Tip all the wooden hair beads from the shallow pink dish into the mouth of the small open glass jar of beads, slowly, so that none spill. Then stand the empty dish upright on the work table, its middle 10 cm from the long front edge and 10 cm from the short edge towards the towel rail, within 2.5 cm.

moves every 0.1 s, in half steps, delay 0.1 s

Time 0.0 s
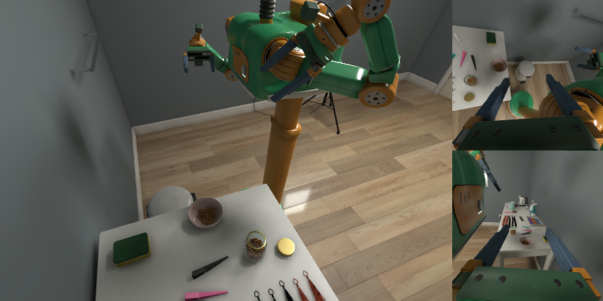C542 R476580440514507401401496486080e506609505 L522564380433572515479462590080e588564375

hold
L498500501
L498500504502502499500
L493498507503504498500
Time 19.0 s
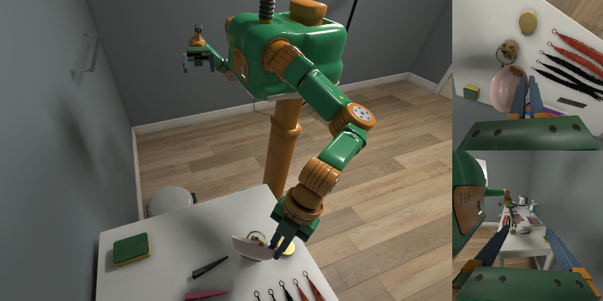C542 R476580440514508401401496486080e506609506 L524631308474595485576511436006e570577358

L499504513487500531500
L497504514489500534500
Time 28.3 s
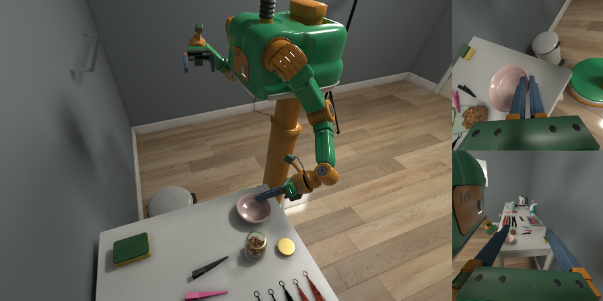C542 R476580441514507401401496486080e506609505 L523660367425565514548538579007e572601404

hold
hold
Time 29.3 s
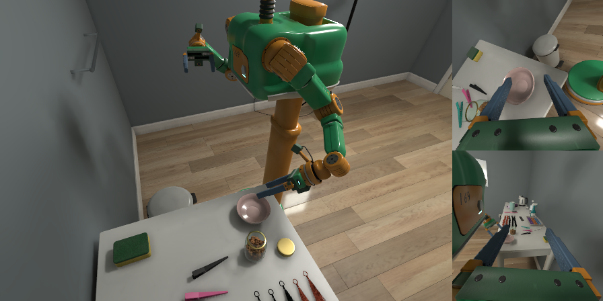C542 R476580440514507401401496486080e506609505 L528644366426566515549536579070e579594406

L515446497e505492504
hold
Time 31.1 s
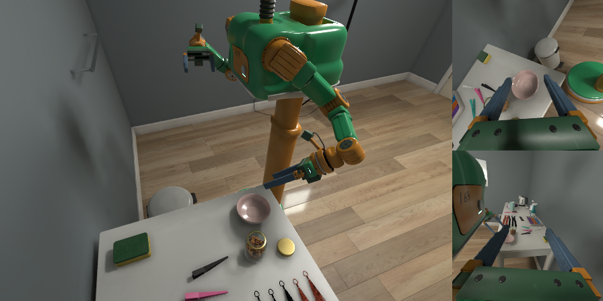C542 R476580440514507401401496486080e506609505 L531635365426565515548537579070e580593406

done
